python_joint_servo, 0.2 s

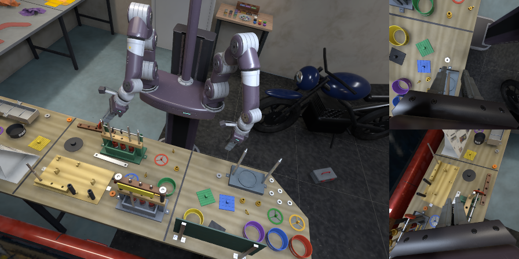R joints -10 -6 25 128 -63 38 -58, 370 -257 312, 30 -50 -81, -86 -51 0, 8. L joints 37 5 15 125 11 41 45, 287 321 273, -1 -17 -99, -100 -1 1, 36. Torso joints 717. Base. Camera 976 208 1132, -64 -6 -77, -25 96 13
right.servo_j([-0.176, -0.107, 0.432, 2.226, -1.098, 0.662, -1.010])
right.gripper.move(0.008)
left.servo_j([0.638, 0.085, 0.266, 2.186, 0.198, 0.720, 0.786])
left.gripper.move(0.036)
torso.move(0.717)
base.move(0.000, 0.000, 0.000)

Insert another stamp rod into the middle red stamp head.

right.servo_j([-0.302, -0.170, 0.441, 2.300, -1.040, 0.713, -0.940])
right.gripper.move(0.000)
left.servo_j([0.638, 0.085, 0.266, 2.186, 0.199, 0.719, 0.784])
